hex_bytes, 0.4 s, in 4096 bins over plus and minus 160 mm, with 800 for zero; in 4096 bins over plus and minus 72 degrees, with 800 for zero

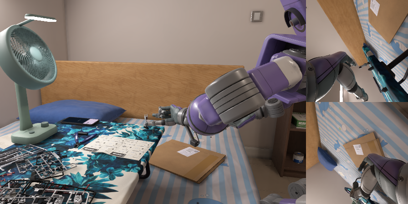R 327 317 1086, -96 -25 15, -22 95 21, 23, tips 17 21 107, 17 73 108, 6 43 74, -10 40 66. L 1 284 894, -96 17 22, -22 3 -98, 64, tips 15 7 124, 15 -99 126, 6 -43 74, -10 -40 66. Camera 563, 0 24 97, 100 -1 0

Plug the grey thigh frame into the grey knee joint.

800800800800800800C3680080080080080080080080080080080080076D80A78A79A9E77ADA197FF74C7FF8018A27FF800800800800800800
